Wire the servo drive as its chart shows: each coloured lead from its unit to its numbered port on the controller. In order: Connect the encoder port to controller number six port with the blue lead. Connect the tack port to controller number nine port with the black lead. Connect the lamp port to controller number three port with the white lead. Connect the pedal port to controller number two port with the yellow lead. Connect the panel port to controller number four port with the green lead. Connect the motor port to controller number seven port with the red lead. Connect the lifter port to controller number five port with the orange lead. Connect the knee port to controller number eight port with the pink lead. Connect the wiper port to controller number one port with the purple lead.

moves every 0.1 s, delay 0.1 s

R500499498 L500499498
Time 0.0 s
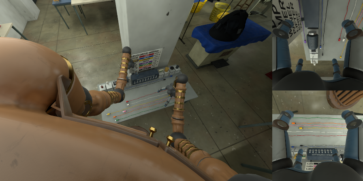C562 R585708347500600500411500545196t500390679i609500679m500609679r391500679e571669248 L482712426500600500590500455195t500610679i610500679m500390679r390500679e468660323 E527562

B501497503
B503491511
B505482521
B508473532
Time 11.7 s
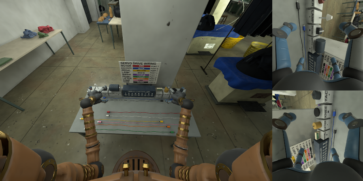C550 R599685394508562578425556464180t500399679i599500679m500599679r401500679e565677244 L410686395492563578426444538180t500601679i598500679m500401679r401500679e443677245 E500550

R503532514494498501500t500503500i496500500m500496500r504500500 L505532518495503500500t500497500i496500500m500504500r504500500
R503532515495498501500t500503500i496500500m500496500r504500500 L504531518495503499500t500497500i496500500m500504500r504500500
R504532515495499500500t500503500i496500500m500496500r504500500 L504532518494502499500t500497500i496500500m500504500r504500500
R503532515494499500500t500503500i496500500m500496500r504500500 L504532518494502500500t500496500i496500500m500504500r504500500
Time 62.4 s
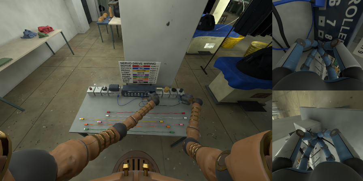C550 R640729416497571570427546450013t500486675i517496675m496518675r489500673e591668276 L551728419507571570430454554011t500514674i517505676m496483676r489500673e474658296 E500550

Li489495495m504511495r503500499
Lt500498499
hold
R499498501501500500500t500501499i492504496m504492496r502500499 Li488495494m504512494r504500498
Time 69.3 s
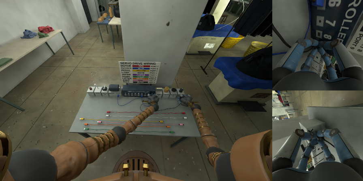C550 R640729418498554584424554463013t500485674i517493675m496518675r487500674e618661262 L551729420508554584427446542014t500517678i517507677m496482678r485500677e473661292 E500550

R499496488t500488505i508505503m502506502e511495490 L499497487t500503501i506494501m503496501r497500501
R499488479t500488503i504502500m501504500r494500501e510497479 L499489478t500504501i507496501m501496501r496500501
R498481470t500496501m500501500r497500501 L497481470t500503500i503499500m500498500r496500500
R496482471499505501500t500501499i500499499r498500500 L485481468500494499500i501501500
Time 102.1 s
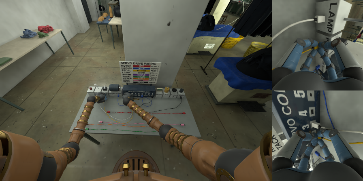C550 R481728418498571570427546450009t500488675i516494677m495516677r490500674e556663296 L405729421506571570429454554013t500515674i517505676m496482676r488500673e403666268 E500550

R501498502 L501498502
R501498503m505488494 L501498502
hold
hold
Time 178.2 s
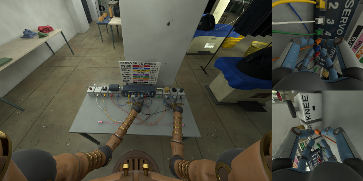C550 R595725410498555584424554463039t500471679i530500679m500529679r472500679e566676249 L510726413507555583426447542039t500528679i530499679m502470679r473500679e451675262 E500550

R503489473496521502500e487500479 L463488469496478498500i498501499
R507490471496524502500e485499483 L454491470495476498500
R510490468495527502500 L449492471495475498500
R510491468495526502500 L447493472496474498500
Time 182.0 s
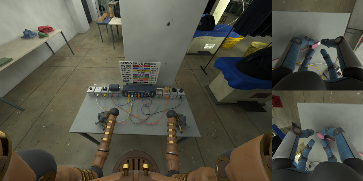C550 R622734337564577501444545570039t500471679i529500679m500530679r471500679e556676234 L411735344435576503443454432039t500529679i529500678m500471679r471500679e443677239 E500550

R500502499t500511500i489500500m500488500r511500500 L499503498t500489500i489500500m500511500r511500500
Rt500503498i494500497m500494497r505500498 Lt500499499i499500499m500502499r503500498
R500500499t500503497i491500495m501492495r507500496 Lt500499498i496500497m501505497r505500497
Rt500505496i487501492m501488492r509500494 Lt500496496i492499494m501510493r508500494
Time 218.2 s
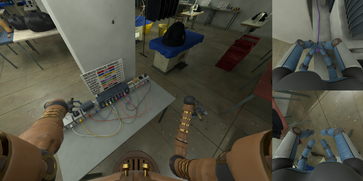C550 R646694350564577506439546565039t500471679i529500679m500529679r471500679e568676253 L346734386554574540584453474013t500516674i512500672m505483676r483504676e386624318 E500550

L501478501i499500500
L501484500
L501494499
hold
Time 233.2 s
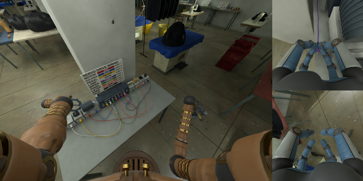C550 R645694350564577506439546565039t500471679i529500679m500529679r471500679e568676253 L346727387554574540584453474012t500515674i512500673m505483676r483505675e392622323 E500550

Le501512492
Le501511492
Le500510491
Le500510491
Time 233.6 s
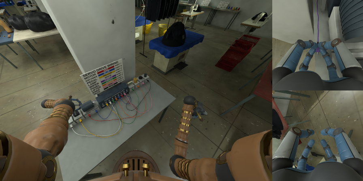C550 R645694350564577506439546565039t500471679i529500679m500529679r471500679e568676253 L346727387554574540584453474012t500515674i512500673m505483676r483505675e393628321 E500550

Le499510491
Le499510491
Le498509491
Le498508491
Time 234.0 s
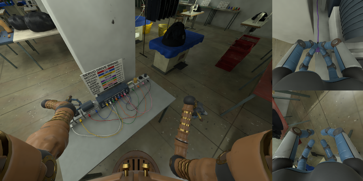C550 R645694350564577506439546565039t500471679i529500679m500529679r471500679e568676253 L346727387554574539584453474012t500515674i512500673m505483676r483505675e394632317 E500550

Le497508490
Le497507490
Le496507491
Le496506491
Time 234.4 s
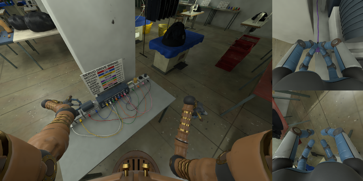C550 R645694350564577506439546565039t500471679i529500679m500529679r471500679e568676253 L346727387554574539584453474012t500515674i512500673m505483676r483505675e394636313 E500550

Le496506490
Le495505490
Le495505491
Le495504491
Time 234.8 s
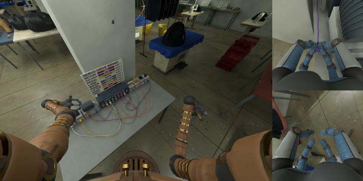C550 R645694350564577506439546565039t500471679i529500679m500529679r471500679e568676253 L346727387554574540584453474012t500515674i512500673m505483676r483505675e393639309 E500550

Le494504491
Le494503491
Le494503491
Le493502491
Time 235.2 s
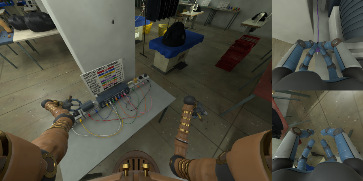C550 R645694350564577506439546565039t500471679i529500679m500529679r471500679e568676253 L346727387554574539584453474012t500515674i512500673m505483676r483505675e392642305 E500550

Le493502491
Le493501492
Le493501492
Le493500492
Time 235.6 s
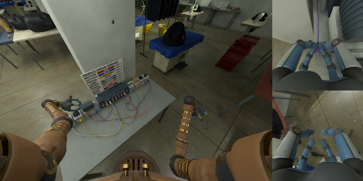C550 R646694350564577506439546565039t500471679i529500679m500529679r471500679e568676253 L346727387554574540584453474012t500515674i512500673m505483676r483505675e389644301 E500550

Le493500492
Le492499493
Le492499493
Le492499493
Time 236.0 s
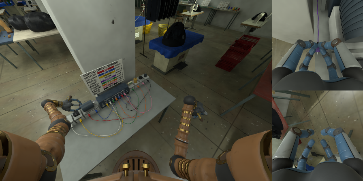C550 R646695350564577506439546565039t500471679i529500679m500529679r471500679e568676253 L346727387554574540584453474012t500515674i512500673m505483676r483505675e387645297 E500550

Le492499493
Le492498494
Le491497494
Le491496494
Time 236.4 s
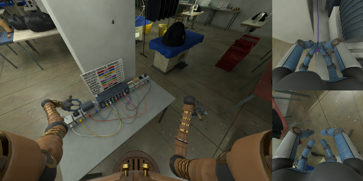C550 R646694350564577506439546565039t500471679i529500679m500529679r471500679e568676253 L346727387554574540584453474012t500515674i512500673m505483676r483505675e384645293 E500550

Le491496494
Le491496495
Le492497495
L501491498
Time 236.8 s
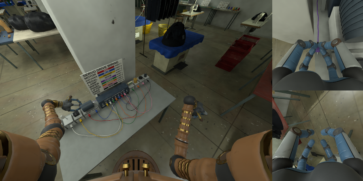C550 R646695350564577506439546565039t500471679i529500679m500529679r471500679e568676253 L346727387554574540584453474012t500515674i512500673m505483676r483505675e381645290 E500550

L501480498
L500465498
L499452497
L499445496e497501492
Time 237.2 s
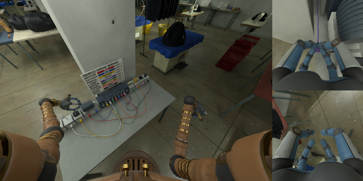C550 R646694350564577506439546565039t500471679i529500679m500529679r471500679e568676253 L346719387553574540585453474012t500515674i512500673m505483676r483505675e381647286 E500550

L497440496e493497495
L495438494e491493498
L494439493e489491501
L492439492502499497500e489491501
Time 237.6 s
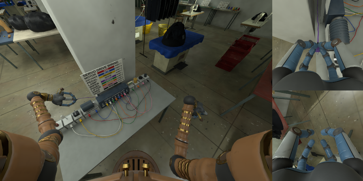C550 R646694350564577506439546565039t500471679i529500679m500529679r471500679e568676253 L344697385553575540585454475012t500515674i512500673m505483676r483505675e380648282 E500550

L492439491504497495500e490492500
L491439489506496494500e491492500
L490440488507496493500e493493502
L489441488508495493500
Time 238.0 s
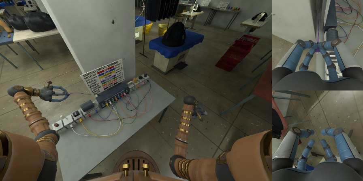C550 R646695350564577506439546564039t500471679i529500679m500529679r471500679e568676253 L340667381554570547584451476012t500515674i512500673m505483676r483505675e376646281 E500550

L488441488508495493500
L486441486507495493500
L486441485507495493500
L485442485508495493500
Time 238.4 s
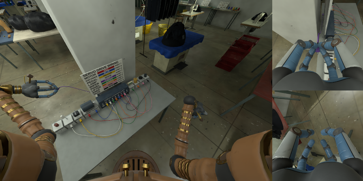C550 R646694350564577506439546565039t500471679i529500679m500529679r471500679e568676253 L335641376556559558581446477012t500515674i512500673m505483676r483505675e373643281 E500550

L485442484508495493500
L485442484508495493500e485485499
L484442484508495493500
L483443483508495493500
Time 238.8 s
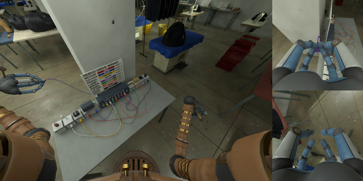C550 R646694350564577506439546565039t500471679i529500679m500529679r471500679e568676254 L328615370556546569577441477012t500515674i512500673m505483676r483505675e367637281 E500550

L483444482508495494500
L483444482508494494500e480483487
L483444482508494493500m495508496e474482471
L481445480508494493500e473480463
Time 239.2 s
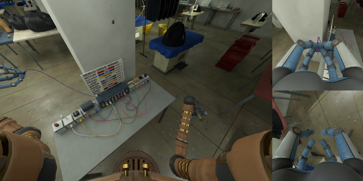C550 R646695350564577506439546564039t500471679i529500679m500529679r471500679e568676253 L320590363553533578574436477012t500515674i511500673m505483676r483505675e360630278 E500550

L481446479508494494500e475479465
L482448480508495494500e482481479
L483451482508495494500e487482492
L486458486507495495500
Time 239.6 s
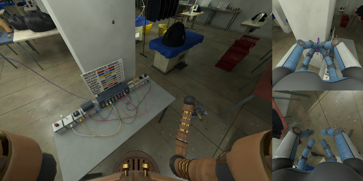C550 R646694350564577506439546565039t500471679i529500679m500529679r471500679e569676254 L311566356549520585570432476012t500515674i511500673m505483676r483505675e349621265 E500550

L489467488505496496500
L492476490504497497500
L496484493503498498500
L504491500
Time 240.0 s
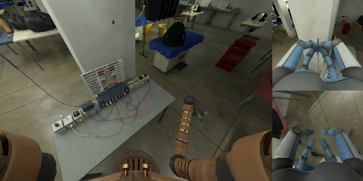C550 R646695350564577506439546564039t500471679i529500679m500529679r471500679e568676254 L305551350545510589567430475012t500515674i511500673m505483676r483505675e346615264 E500550

L514496508
L527499519
L538500527
L544498531
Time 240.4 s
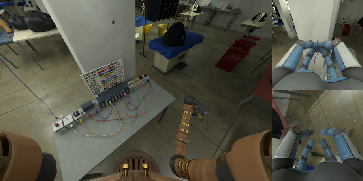C550 R646694350564577506439546565039t500471679i529500679m500529679r471500679e569676254 L310549355544509589566430475012t500515674i511500673m505483676r483505675e348617267 E500550

L547496532e513515515
L547490532e511510516
L545485531e509504519
L541475528
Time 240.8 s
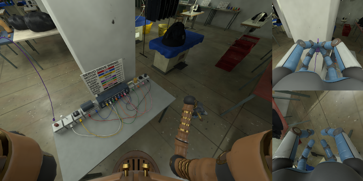C550 R646694350564577506439546565039t500471679i529500679m500529679r471500679e568676254 L330548370543509590566430475012t500515674i511500673m505483676r483505675e353623273 E500550

L536464524
L528454518
L519447511
L512442505e486458514
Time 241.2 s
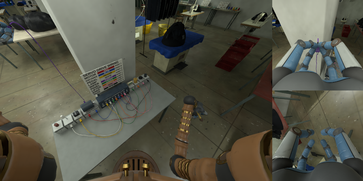C550 R646694350564577506439546564039t500471679i529500679m500529679r471500679e568676253 L345533381544509589566430475012t500515674i511500673m505483676r483505675e352616283 E500550

L508441502e486455512
L504441500e487452511
L503441499e489451510
L503444498e492452509
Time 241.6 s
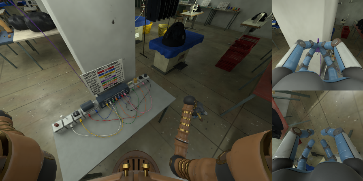C550 R646695350564577506439546565039t500471679i529500679m500529679r471500679e568676254 L348508384544509589566430474012t500515674i511500673m505483676r483505675e346595288 E500550

L503449498e495457507
L502460498
L502474498
L502486498
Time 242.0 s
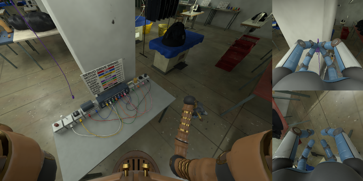C550 R646694350564577506439546565039t500471679i529500679m500529679r471500679e568676254 L348486384544509589566430474012t500515674i511500673m505483676r483505675e343575291 E500550

L501495499
hold
hold
hold
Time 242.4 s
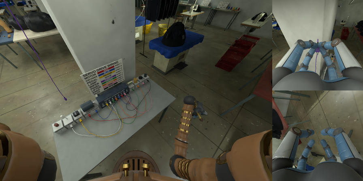C550 R646694350564577506439546565039t500471679i529500679m500529679r471500679e568676254 L348483384544509589566430474012t500515674i511500673m505483676r483505675e343573291 E500550

hold
L503498497
hold
hold
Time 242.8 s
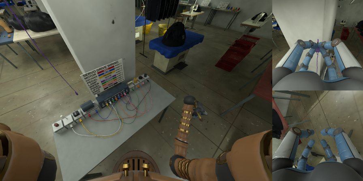C550 R646694350564577506439546565039t500471679i529500679m500529679r471500679e568676254 L349483383544509589566430474012t500515674i511500673m505483676r483505675e343573291 E500550

hold
hold
hold
hold
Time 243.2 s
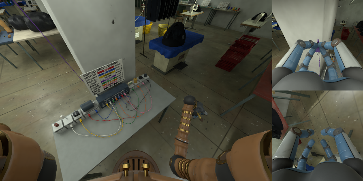C550 R646694350564577506439546565039t500471679i529500679m500529679r471500679e568676254 L349483383544509589566430474012t500515674i511500673m505483676r483505675e343573291 E500550

hold
L503498497
L505499496
L506499493501501500500
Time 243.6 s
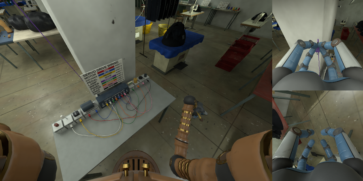C550 R646694350564577506439546565039t500471679i529500679m500529679r471500679e568676254 L349483383544509589566430474012t500515674i511500673m505483676r483505675e343573291 E500550

L508498491
L511498489500502500500
L515499489
L522499489500502500500
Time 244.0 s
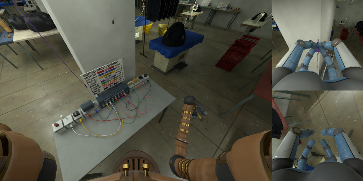C550 R646694350564577506439546565039t500471679i529500679m500529679r471500679e568676253 L352483380545508589566430473012t500515674i511500673m505483676r483505675e343574291 E500550

L528499490500503500500
L534499491500503500500e502507502
L539499492500504500500
L545498492501504500500
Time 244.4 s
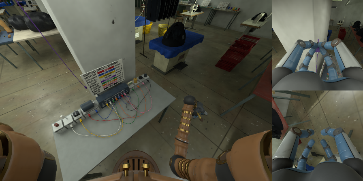C550 R646695350564577506439546565039t500471679i529500679m500529679r471500679e568676254 L363483377548508587565430471012t500515674i511500673m505483676r483505675e344577291 E500550

L551498493501504499500
L558499493500505499500
L564499494500506500500e508503514
L570499495501506500500
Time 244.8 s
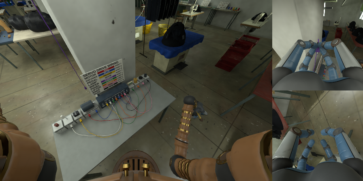C550 R646695350564577506439546565039t500471679i529500679m500529679r471500679e568676254 L382483374552507585563429467012t500515674i511500673m505483676r483505675e346580297 E500550

L575499495501506500500
L582499496501506500500
L588499497501506500500e519489529
L593499500501506499500e523485532
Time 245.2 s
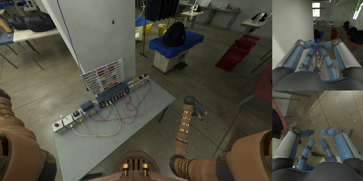C550 R646695350564577506439546565039t500471679i529500679m500529679r471500679e568676254 L413483373559506581560429462012t500515674i511500673m505483676r483505675e352578306 E500550

L596499502501507499500e531483539
L599499508501507500500e538482544
L600499513501506500500e545478545
L599500517501505499500e549481543
